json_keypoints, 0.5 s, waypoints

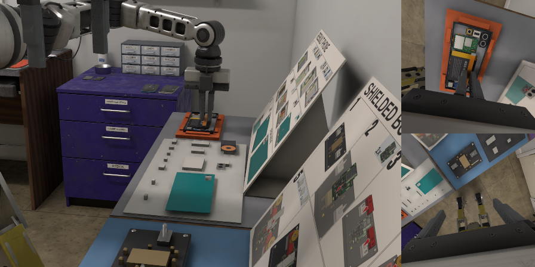R 384 -42 285, 0 0 -100, 0 -100 0, 110. L 311 527 34, 0 -1 -100, 94 35 0, 8. Base. Camera 811 -517 394, -42 85 -33, 89 45 3
{"right": {"points": [383.6, -41.8, 405.3, 383.6, 23.3, 285.3, 383.5, -106.7, 285.3]}, "left": {"points": [310.7, 527.3, 154.4, 323.9, 531.5, 34.4, 297.9, 521.8, 34.4]}, "base": [0.0, 0.0, 0.000]}

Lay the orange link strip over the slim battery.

{"right": {"points": [383.4, -41.5, 405.4, 383.3, 23.5, 285.4, 383.3, -106.5, 285.4]}, "left": {"points": [307.3, 530.4, 148.5, 317.4, 534.1, 28.5, 298.3, 527.1, 28.4]}, "base": [-0.1, -0.1, 0.000]}
